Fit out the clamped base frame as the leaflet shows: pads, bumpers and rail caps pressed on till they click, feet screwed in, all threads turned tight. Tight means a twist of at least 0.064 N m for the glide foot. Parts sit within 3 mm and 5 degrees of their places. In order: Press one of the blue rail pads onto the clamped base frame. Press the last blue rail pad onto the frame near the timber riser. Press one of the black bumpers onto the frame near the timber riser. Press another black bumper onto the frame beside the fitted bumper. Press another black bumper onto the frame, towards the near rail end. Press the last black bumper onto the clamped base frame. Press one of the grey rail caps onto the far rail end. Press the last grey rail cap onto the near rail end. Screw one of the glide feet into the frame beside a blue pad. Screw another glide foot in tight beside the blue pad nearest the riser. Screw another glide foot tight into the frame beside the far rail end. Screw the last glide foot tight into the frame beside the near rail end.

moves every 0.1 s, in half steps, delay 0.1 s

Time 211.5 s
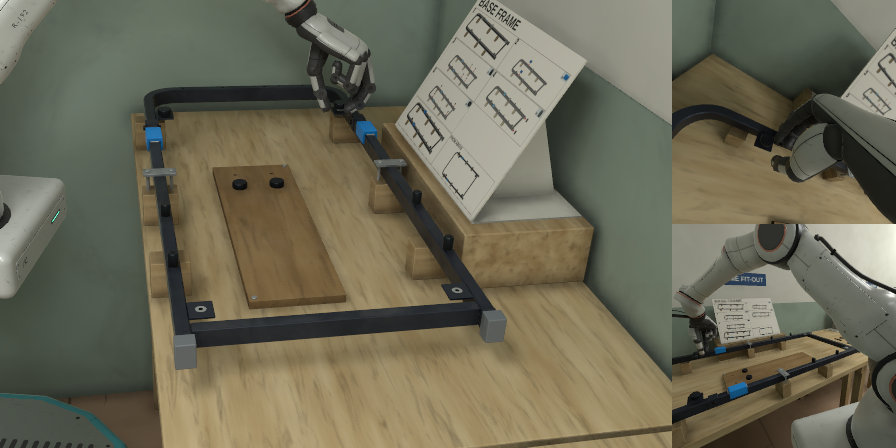C527 R510666703501600499600499506026t521543677i534592678m509589678r486560581l469559573e404573628

R502500590498496502500r500498508l500499505
R457498573500496498500m500501500
R436500526502496496500t508510499r500501505l501500502
R458494443502496498500t502503500i500500501r500500503l501500502
R496492384502496500500t500501500l501500502
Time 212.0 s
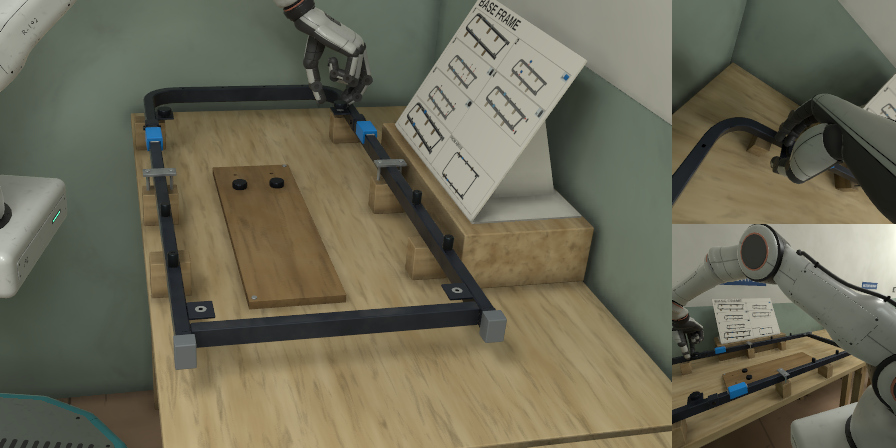C527 R507667717501600498599500511032t522541676i534592677m510598679r486557592l469556581e406581636

R536500405500498502500t499499500m498487496l500500503
R553504479500498504500i497489498m499494498r500500501
R538502558498496502500i499497499m500499500
R502502590l501499501
R457498573500496498500i500501500m500501501
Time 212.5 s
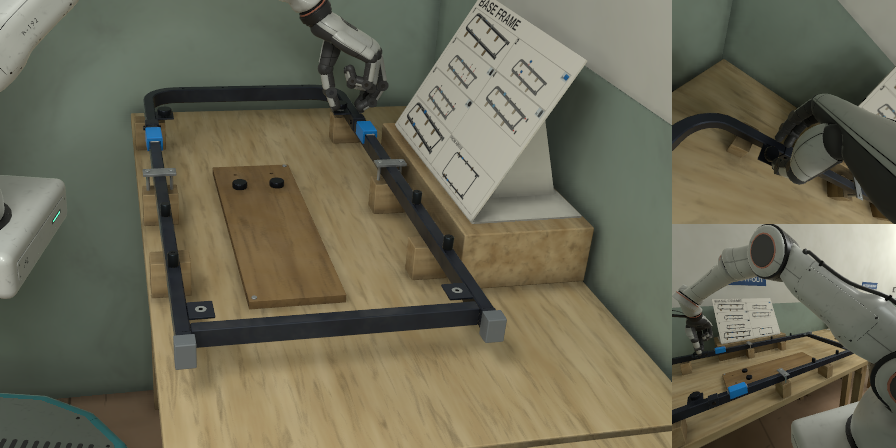C527 R516667710499600498599501514035t514535677i533591678m509592678r486557594l469556584e409579631

R434500530t508509499
R458496447502496498500t502503500
R502494384502496500500t500501500
R540502405500498504500m498488496
R555504480498498504500i498489498
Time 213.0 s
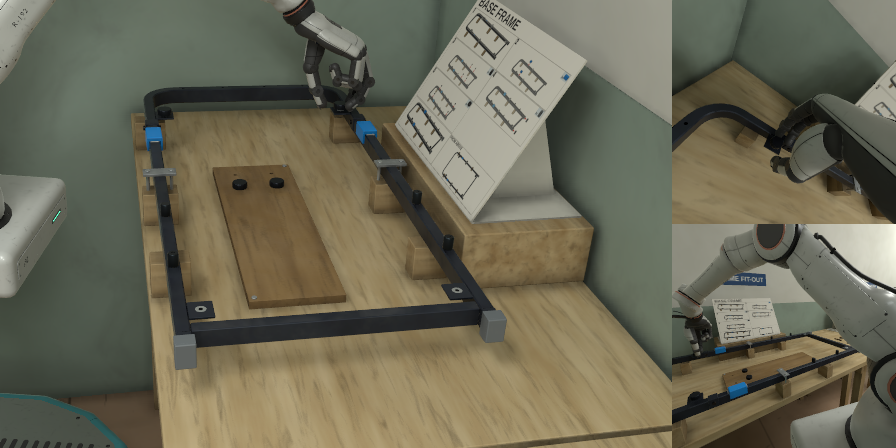C527 R510666704501600499598499518034t522541677i535599679m509594679r486557594l470555585e403572628

R536502560498496500500m500499499
R494500591i500499500m500501500
R452498571500498498500t504501500
R434500528502496498500t509508499i500501500
R464496444502496500500t502502500
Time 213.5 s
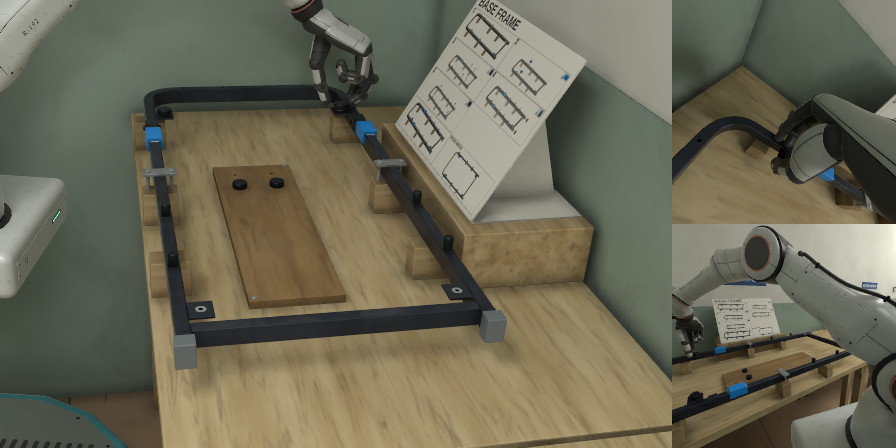C527 R511667717500600498598501521031t520539677i534592678m509592677r486557594l470555585e408581634

R508494383502496500500
R546502407500498502500t499500500m498489497
R557506482498498504500i497490498m499493498
R532502562498496502500m500499500
R490500591498496500500i500499500
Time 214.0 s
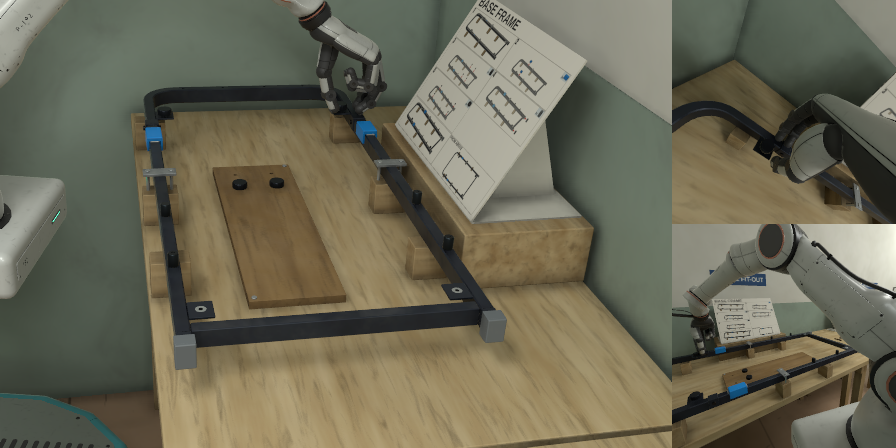C527 R516667706499600499596501526029t521541676i534592678m509591677r486557594l470555585e407575627

R448498567500496498500
R431498523t507508499
R466496442502496498500
R517496387t500501500
R552502412500498504500t499500500m498488497
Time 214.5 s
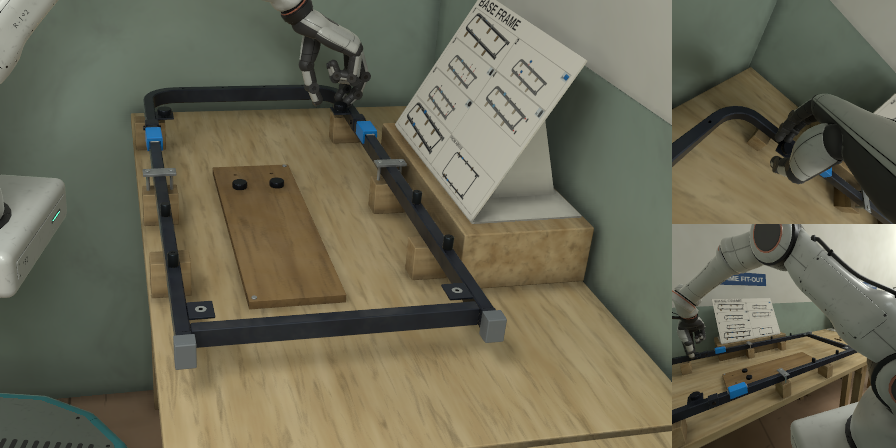C527 R508666710502600499595499531036t522541676i535593678m510604681r486557594l470555585e403574629

R557506486498498504500m499493498
R528504564498496502500m500499500
R484500591498496500500m500501500
R444498564500496498500
R429500519t508508500
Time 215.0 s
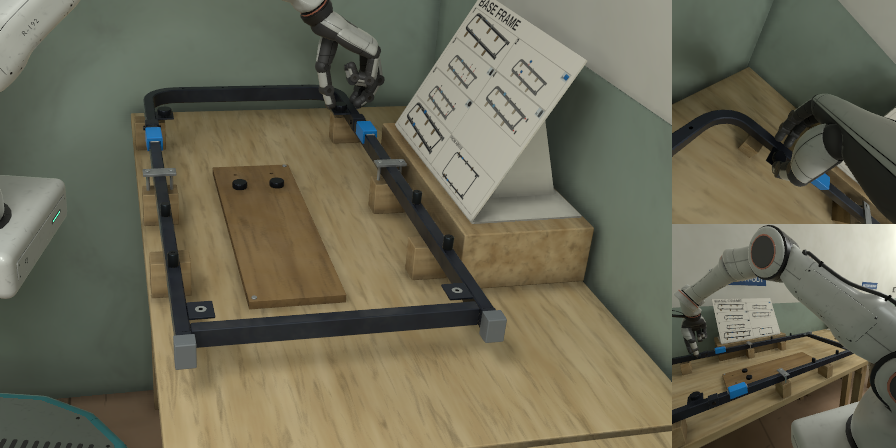C527 R513667716499600498594501534034t518537677i534592678m509592678r486557594l470555585e409580631

R472494440502498498500t502502500
R525494388500496500500
R559502416498498504500t499500500m498488497
R557508490498498504500
R524506567498496502500m500499500
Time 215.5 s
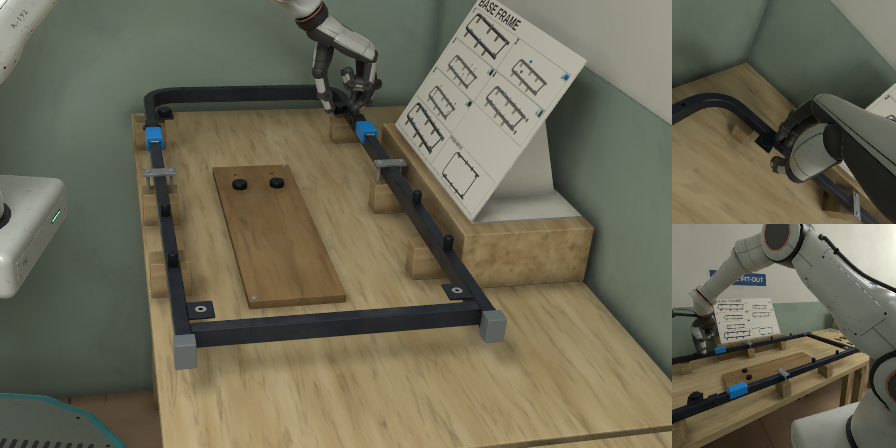C527 R514667703500600499593500537030t521541677i534592678m509592678r486557594l470555585e406572624

R478498590500496500500
R440498562500496498500
R429500513502496498500t508508499
R472496438502496498500t502502500
R531494390502496500500
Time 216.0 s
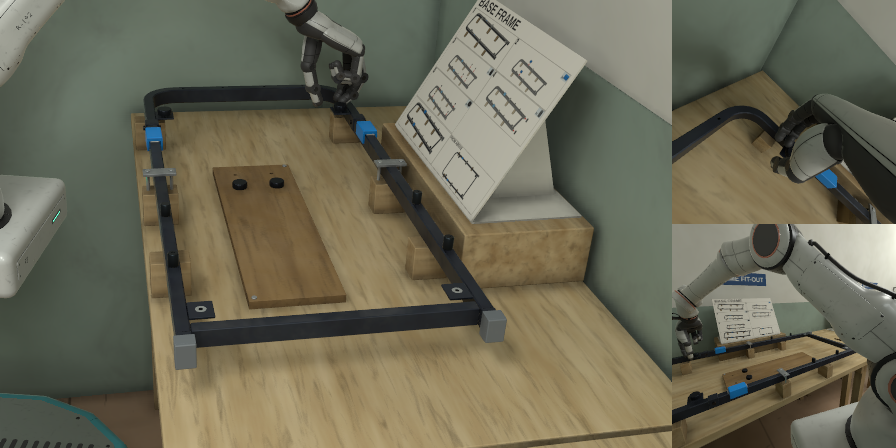C527 R505667715500600499591500542032t522541677i534592678m510596679r486557594l470555585e405575630

R565502418498498502500
R562510492m499492498
R520508567498498502500m500499500
R474498588498496500500
R436498556500496498500
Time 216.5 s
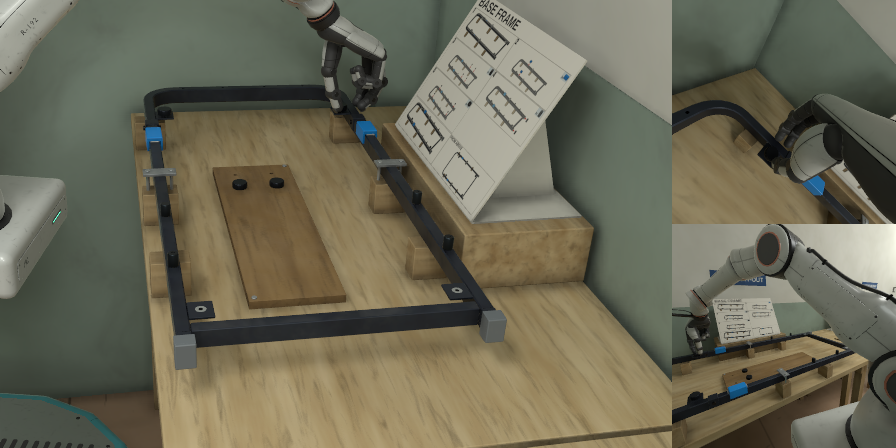C527 R516667711499600498589501545033t513537677i534592678m509591678r486557594l470555585e410578627

R425498519502496498500t511507499
R474498474t503503499
R533496456t500501500
R544500461t499499500
R522502475m499496498
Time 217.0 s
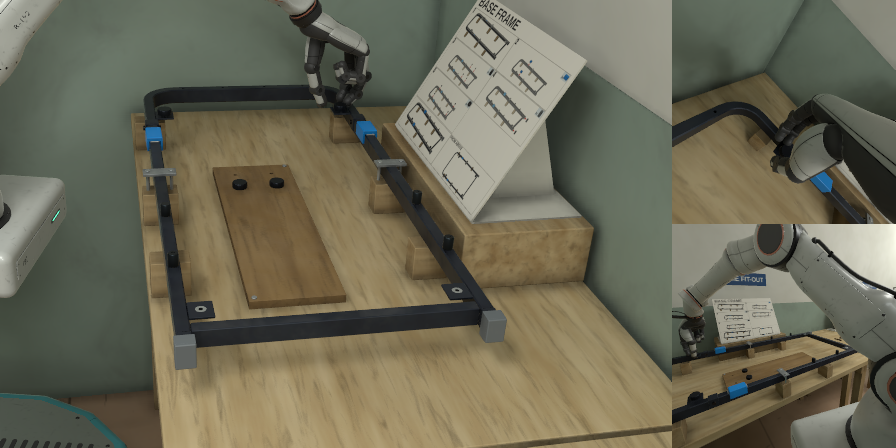C527 R510667712501600498588500547030t522541677i534592678m509594679r486557594l470555585e406574627

R502498496
hold
Rm500501500
Rm500501501
Rt500504500i500495500m500496500
Rm500496500
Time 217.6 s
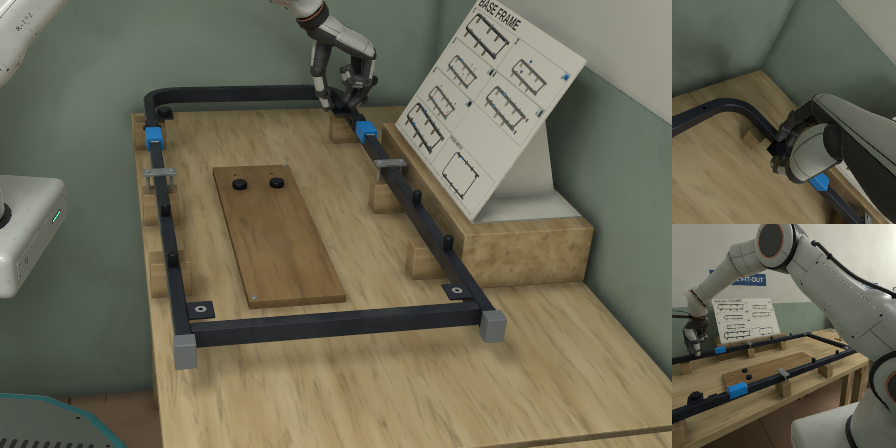C527 R511667710500600498588501547030t521541676i534591678m509592678r486557594l470555585e407575627

Rt500504500i500495500m500495500
Rt500504500i499500500m500496500
Rm499500500
Rt500503501i500501500m500501500
Rt500504500
Rt500501500
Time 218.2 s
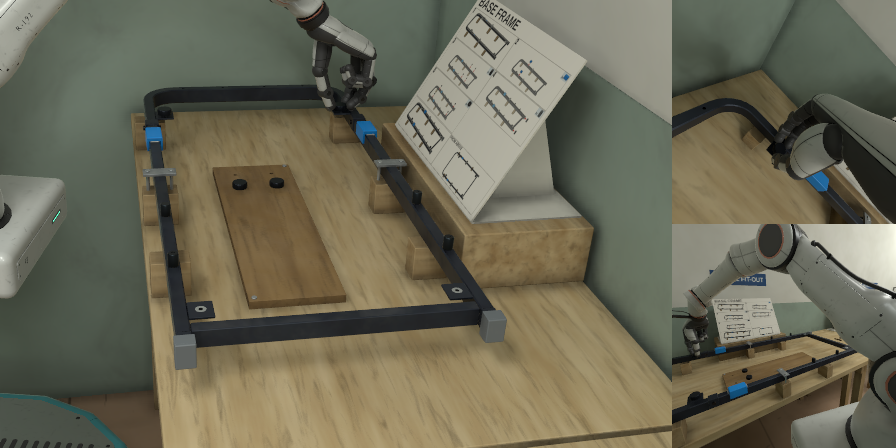C527 R511667710500600498588500547020t522547677i534589678m509589678r486557594l470555585e407575627

Rt500509497i499494498m500495498r500501498l500501498
Rt502520493i498488496m499489495r500500496l501500496
Rt503529489i498484495m499485494r500500496l501501496
Rr500500496l501501496
R498496498500510500500r500500496l501501496
R498498498500532500500r500500496
R498498500500552500500r500501496l500501497
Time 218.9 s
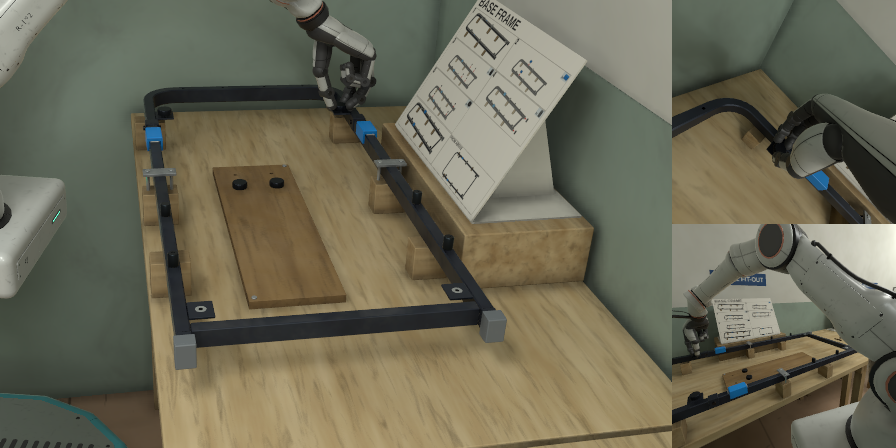C527 R511667710500600498590501544015t521550676i535586678m509586677r486557588l470557579e407575627

R498498498500560500500r500501496l500500497
R500498498498564498500t507527490i497488496r499501496l500501497
R500498496496566498500
R500496496498562500500t512527490m499485494r499501497l500501498
R500496494498542500500
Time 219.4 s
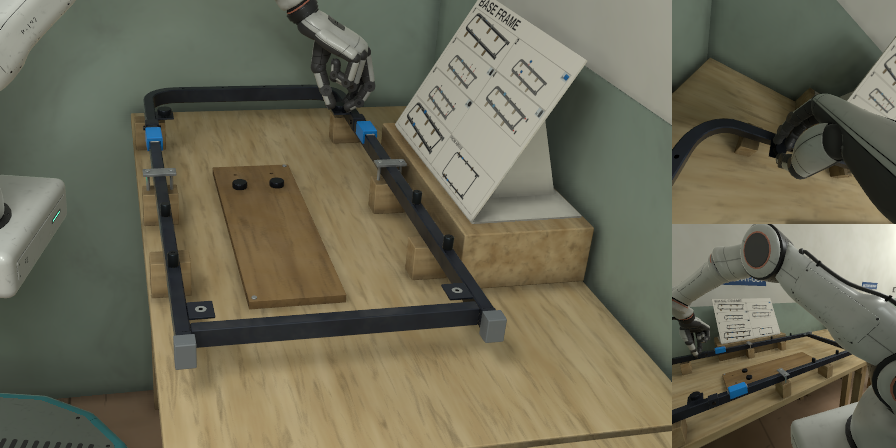C527 R511667711500600499600500491012t514551675i535583677m509588678r486558582l470558574e407582636

Rt518527490m499485493r500502498l500501498
hold
hold
R498498496t510514496i498495498m500493497
R498498498t499500500i500499500m500500501r500499500l500500501
Rt500499500i500501500m500501500
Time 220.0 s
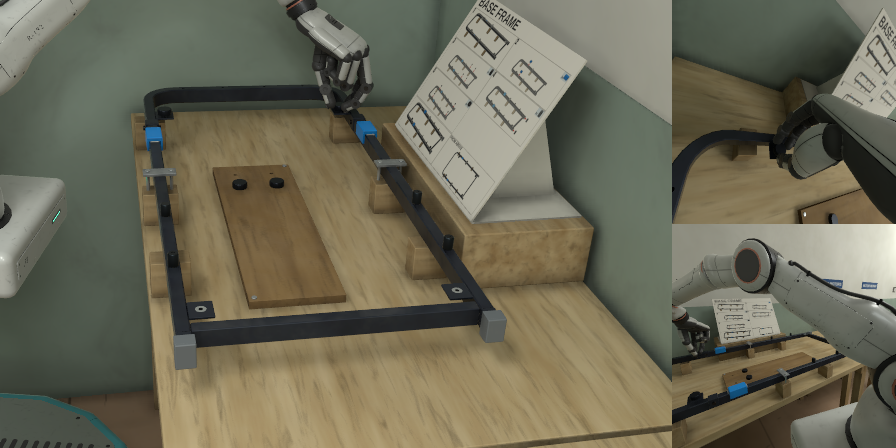C527 R511667711500600499596499473011t513552675i535583677m508586677r486560580l469559572e408587640

Rt500499500i500501500m500502500
Rt501499500i500502500m500502500
Rt501498500i500502500m500503500
Rt505491500i499508500m500506500r500500504l500499502
Rt507490501i499509500m501504500r500499505l501497507
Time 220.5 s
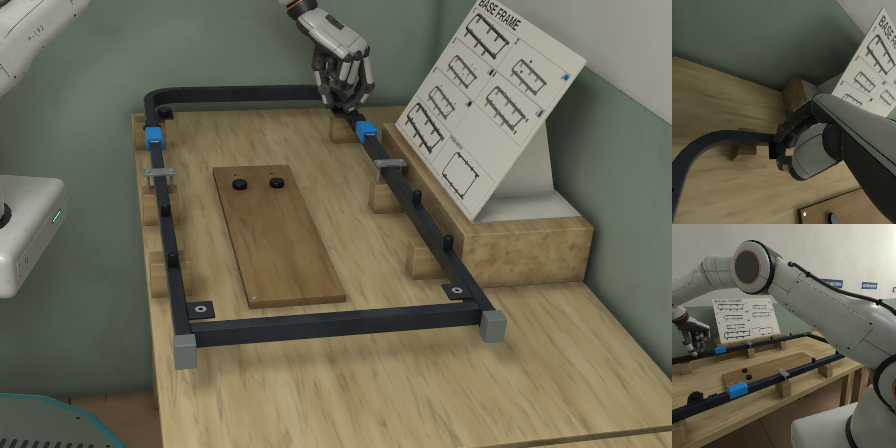C527 R511667711500600498596500472019t512548675i536587677m508590678r486559580l468559573e408588640

Rt507494501i498506500r500499510l501498504
R498494498t504499501i499500501l502497505
R496476496r500500506l501498504
R493458488500498500500t501501500
R480454463500496500500t501500500r500500503l500500502
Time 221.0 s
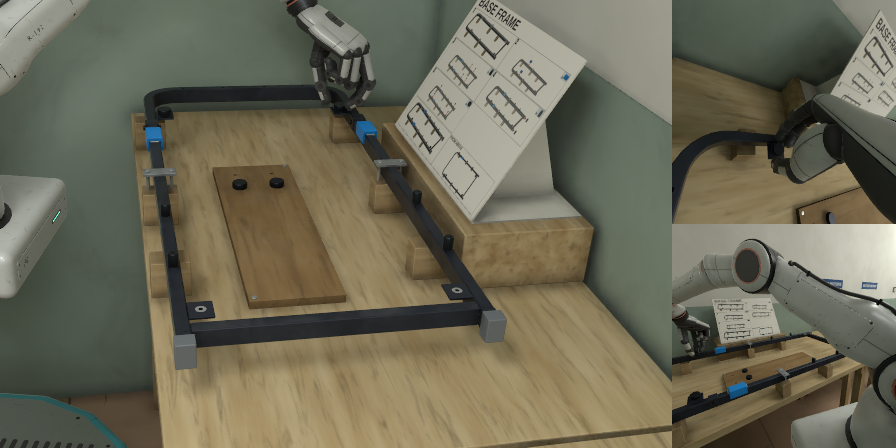C527 R511664711500600498596500473031t520540677i534593678m509593678r486557592l470555581e408587640

R466464434500492500500l501500502
R457478417500490500500l501501502
R452492407500490500500l500501502
R450502405500490500500
R450508405500490502500
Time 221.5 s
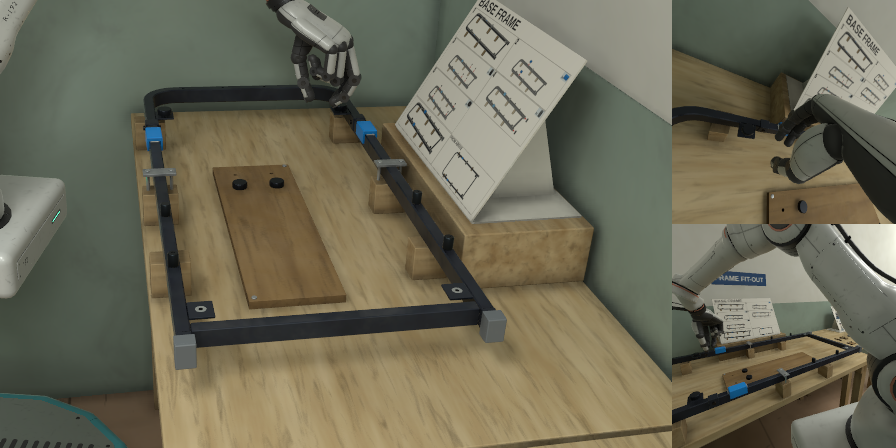C527 R501658691501600499598499481031t521540677i534593678m509593678r486557594l470555584e397567625

R450514405498488502500
R452518407498490502500
R452524409498490502500
R454530409498490502500
R459534422498492502500
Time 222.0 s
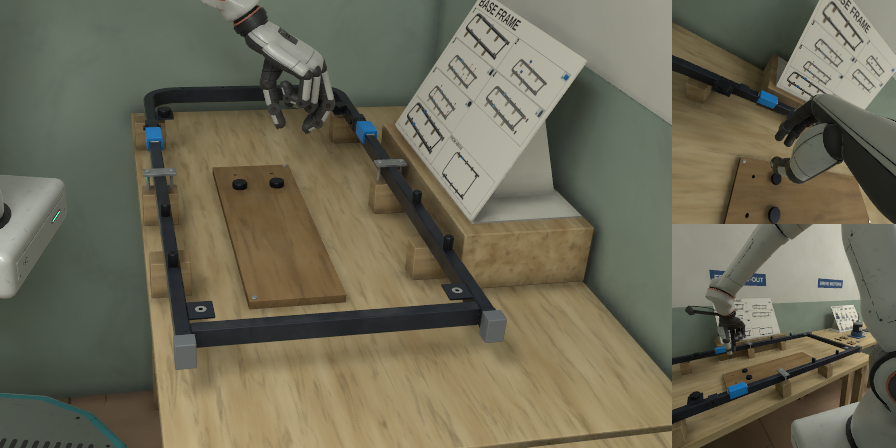C527 R488664666501600499600499492031t521540677i534593678m509593678r486557594l470555585e384553607

R466540434500494502500
R479538459500496500500
R491532481
R496518494
R498506496
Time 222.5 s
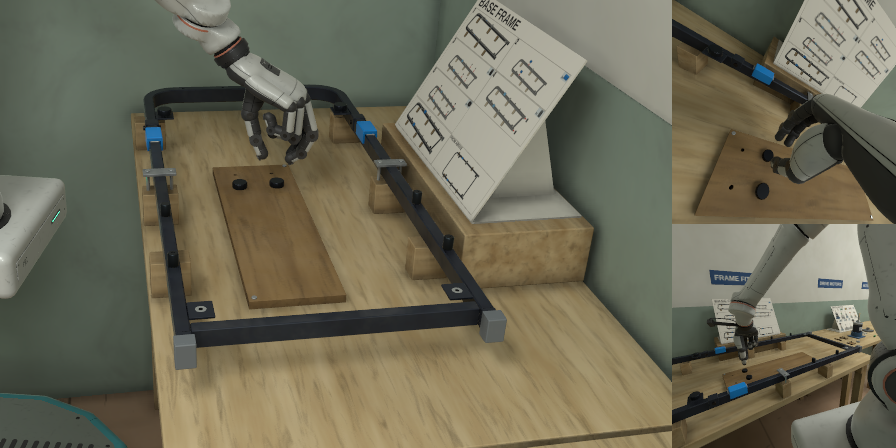C527 R482674654500600499600500496031t521540677i534593678m509593678r486557594l470555585e379551600

R498500498
hold
hold
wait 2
R500516498
R500536500
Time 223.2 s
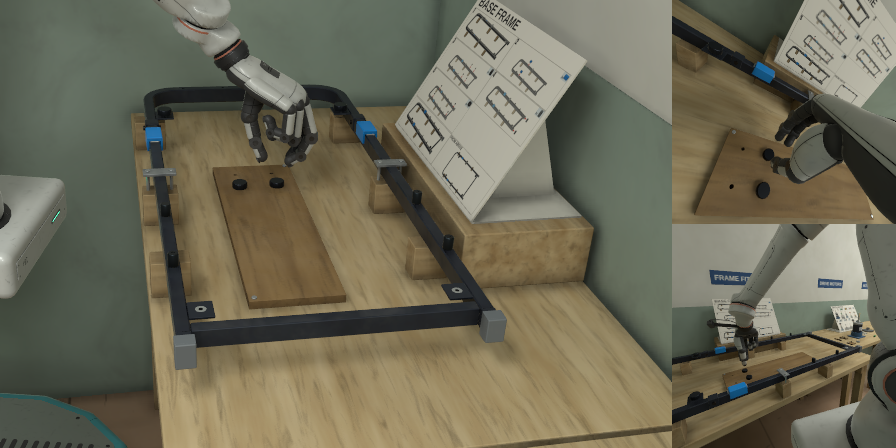C527 R482674654500600499600500496031t521540677i534593678m509593678r486557594l470555585e379551601

R498546500500498502500
R498544500
R500534498
R500524498
R498512498
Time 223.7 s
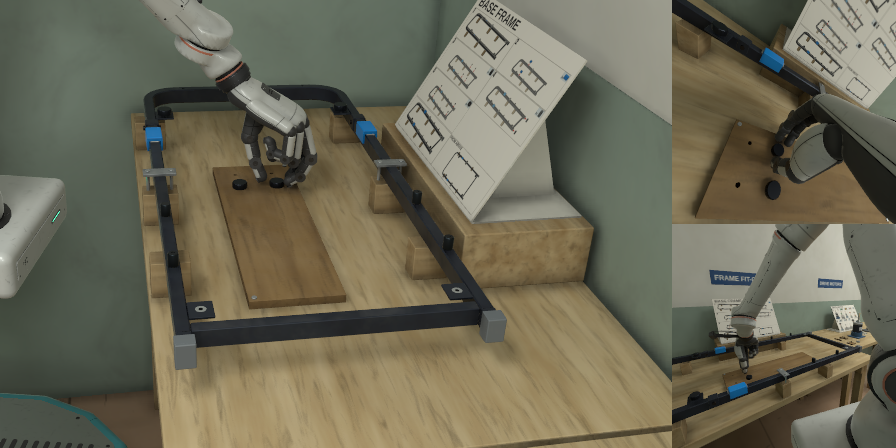C527 R482685654499600498600501497031t521540677i534593678m509593678r486557594l470555585e385553605

Ri500501500
hold
hold
R498502498t501504500i500496500m500496500
R498500498
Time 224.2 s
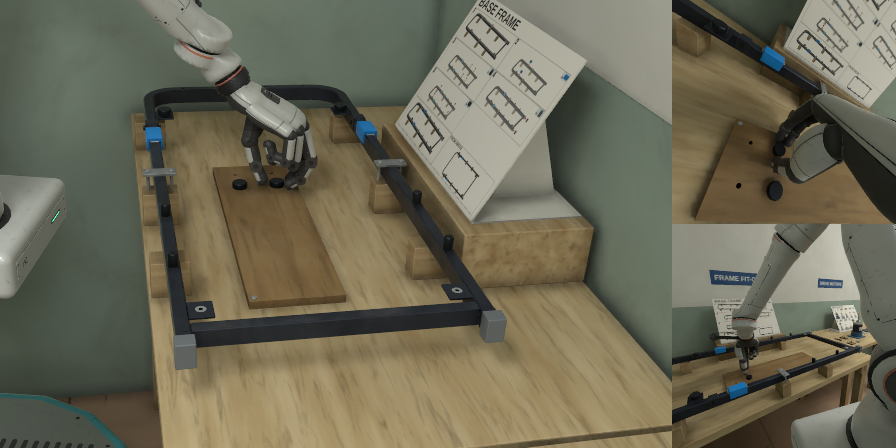C527 R482686654500600499600500497030t521541676i534592678m509593678r486557594l470555585e385554605

Rt500504500i500495500m500495500
Rt500503500i500495500m500495500
Rt500503500i500495500m500495500
Rt500504500i500494500m500495500
Rt500499500i500494500m500501500
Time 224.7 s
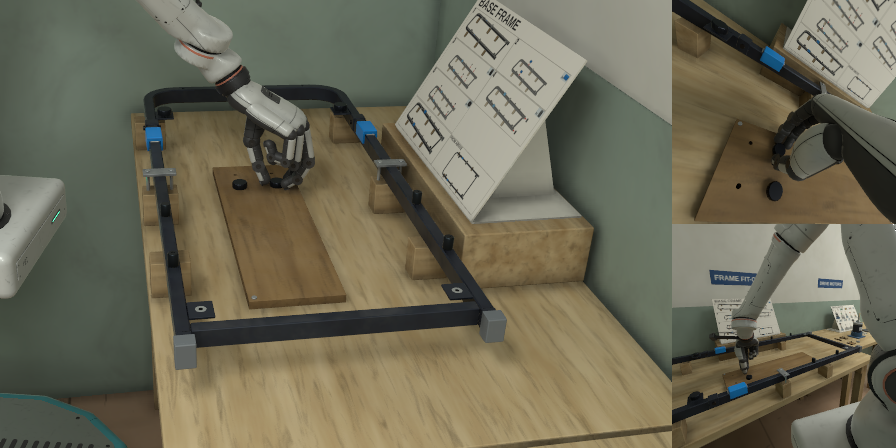C527 R483686654500600499600500497020t521545677i534587678m509586678r486557594l470555585e385554605

Rt500503499i499498499m500499499r500500499
Rt501508498i499497498m500497498r500500497l501500497
Rt501513497i499496498m500494498r500500496l501501496
R498500496i499495498m500495498r500500496
Ri499494498r500500496l501501496
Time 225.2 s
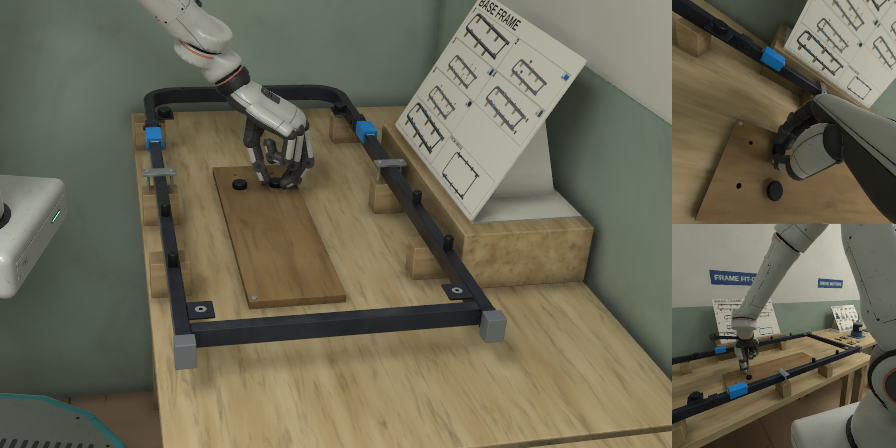C527 R482686654500600499600500497017t521546676i534585678m509585677r486557591l470556582e385554605

Rr500500496
R498496498r499500496l500501497
R498490498r499501496l500501497
R498482498
R500476498r500501496l500501497
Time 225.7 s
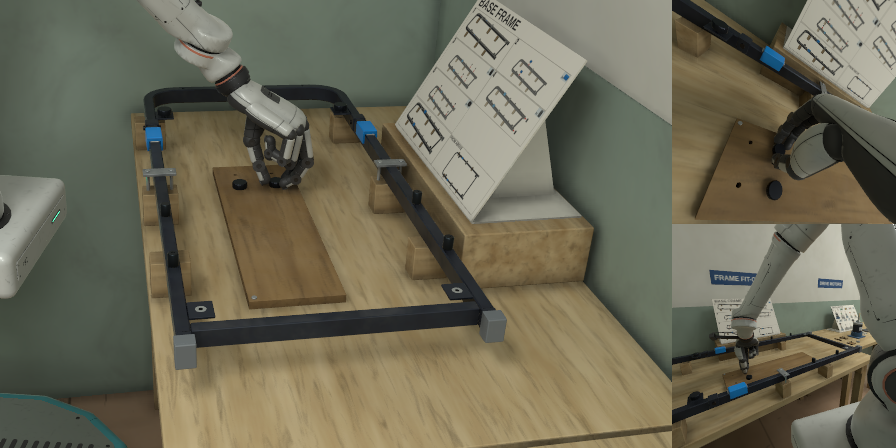C527 R482685654499600499600501497017t521547677i534585678m509585677r486557585l470558577e385553605

R500468496
R503456492r500501497l500501497
R514448473
R527446450r500502499
R538454431
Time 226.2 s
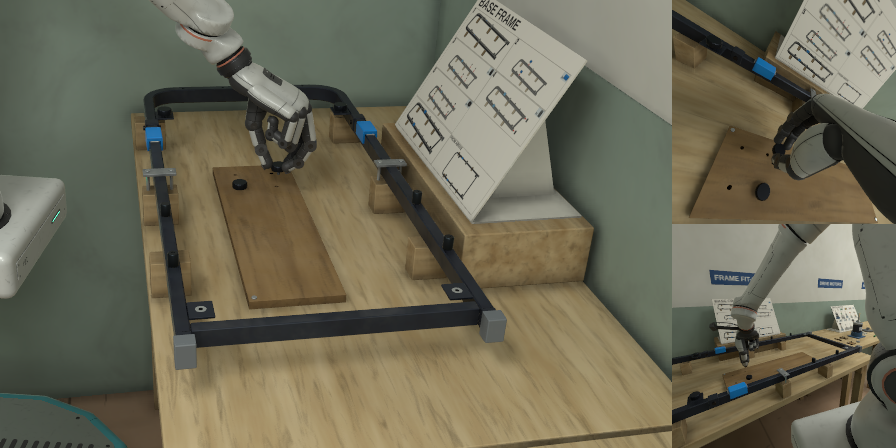C527 R484676652500600499600500497017t521547677i534585678m509585677r486559580l469559573e380551601

R543464423r499502499
R547468415
R546468413
R547468415
R549468415
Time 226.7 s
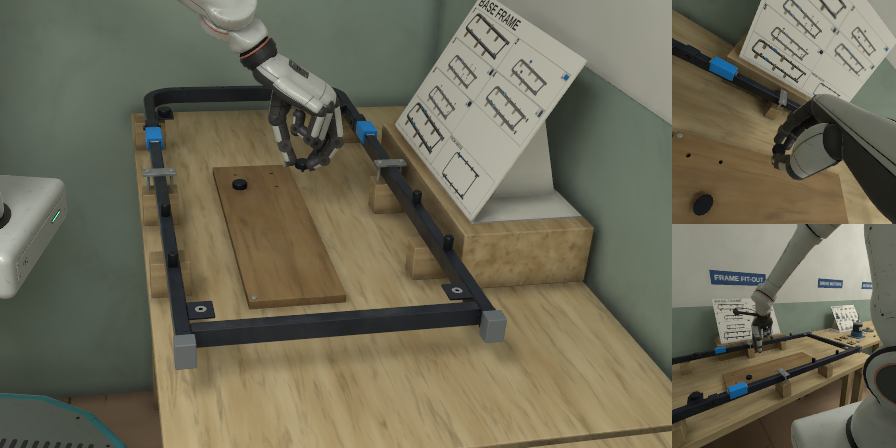C527 R496666631499600499600501497017t521547677i534585678m509585677r485561580l469559572e379550594

R547472415498502498500
R548472413
R547476415
R548478413
R550480411
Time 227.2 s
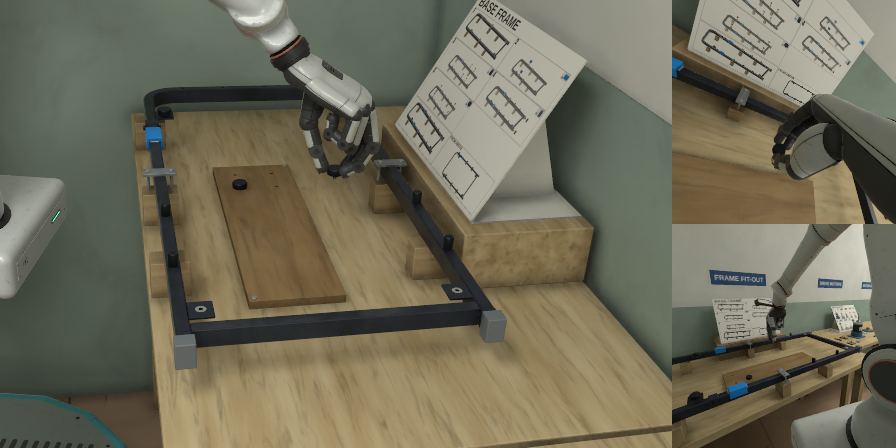C527 R509658608499600499600501496017t521547677i534585678m509585677r485561580l469559572e383551589

R548482411
R546486413
R548488411
R548490413
R548492413
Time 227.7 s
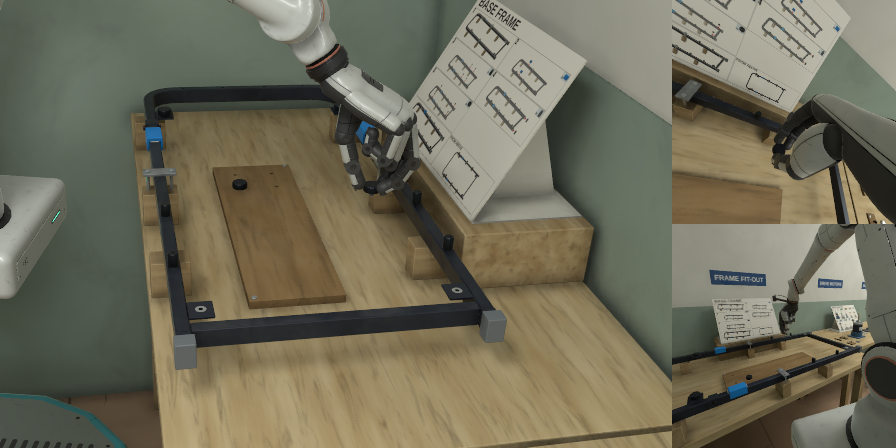C527 R524654583498600499600502497017t521547677i534585678m509585677r485561580l469559572e393554584

R548496413
R550498411
R548498411
R548498411
R549500415
